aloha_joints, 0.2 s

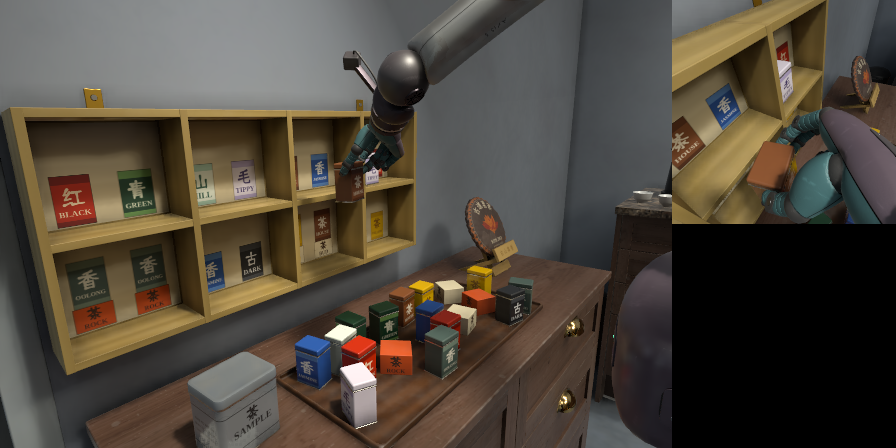R joints 46 32 53 107 78 -45 -20, 638 -103 1173, 66 16 -74, 25 -97 0, 47, tips 15 15 125, 24 77 126, 6 78 125, -10 43 56, -22 42 51. Torso joints 798. Base. Camera 99 472 1241, 70 -68 -22, -70 -71 -4
[0.803, 0.563, 0.932, 1.870, 1.365, -0.779, -0.342, 0.49, 0.015, 0.015, 0.125, 0.024, 0.077, 0.126, 0.006, 0.078, 0.125, -0.010, 0.043, 0.056, -0.022, 0.042, 0.051, 0.798, 0.000, 0.000, 0.000]

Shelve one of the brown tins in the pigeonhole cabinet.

[0.616, 0.610, 0.912, 1.720, 1.521, -1.050, -0.338, 0.33, 0.017, 0.032, 0.122, 0.023, 0.069, 0.125, 0.006, 0.069, 0.123, -0.010, 0.043, 0.056, -0.021, 0.041, 0.052, 0.798, 0.000, 0.000, 0.000]
